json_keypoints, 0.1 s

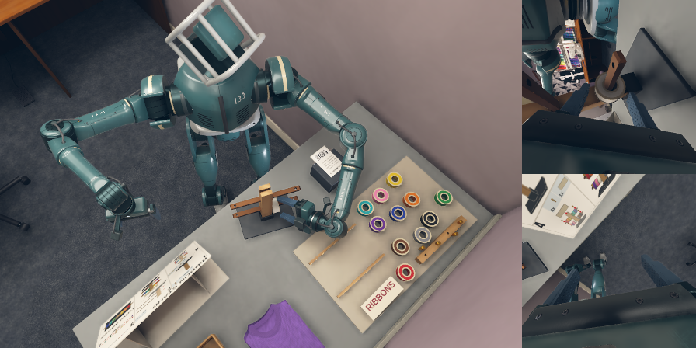R 432 -319 222, 0 0 -100, 0 -100 0, 110. L 442 147 102, -61 -68 -40, 50 6 -86, 68. Base. Camera 821 12 1274, -41 7 -91, 19 98 -1
{"right": {"points": [432.4, -318.6, 342.0, 432.5, -253.6, 222.0, 432.4, -383.6, 221.9]}, "left": {"points": [515.2, 229.1, 149.8, 463.9, 149.5, 64.0, 419.9, 144.5, 140.2]}, "base": [0.0, 0.0, 0.000]}

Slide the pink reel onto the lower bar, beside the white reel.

{"right": {"points": [432.4, -318.7, 341.9, 432.6, -253.6, 222.0, 432.5, -383.6, 221.9]}, "left": {"points": [528.1, 248.0, 166.6, 476.7, 172.9, 76.8, 431.1, 166.0, 152.0]}, "base": [0.1, -0.1, 0.000]}
